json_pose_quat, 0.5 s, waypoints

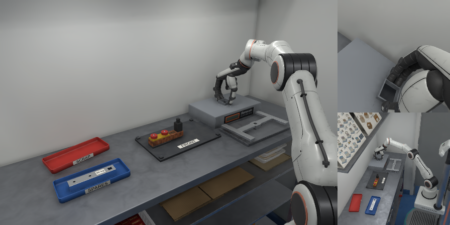R 797 -303 80, -1 0 -100, 99 12 0, 44, tips 21 33 177, 34 99 178, 9 99 178, -15 61 80, -31 59 72. Base. Camera -151 450 531, 83 -38 -40, -43 -90 -3
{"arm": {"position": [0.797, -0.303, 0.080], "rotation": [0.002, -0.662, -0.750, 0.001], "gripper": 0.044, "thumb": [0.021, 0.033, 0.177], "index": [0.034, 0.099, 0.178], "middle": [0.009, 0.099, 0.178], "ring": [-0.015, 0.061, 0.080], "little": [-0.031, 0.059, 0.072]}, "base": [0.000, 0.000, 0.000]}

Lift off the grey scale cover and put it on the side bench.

{"arm": {"position": [0.797, -0.303, 0.074], "rotation": [0.003, -0.662, -0.750, 0.000], "gripper": 0.060, "thumb": [0.021, 0.024, 0.176], "index": [0.034, 0.109, 0.178], "middle": [0.009, 0.109, 0.178], "ring": [-0.014, 0.060, 0.081], "little": [-0.032, 0.059, 0.074]}}
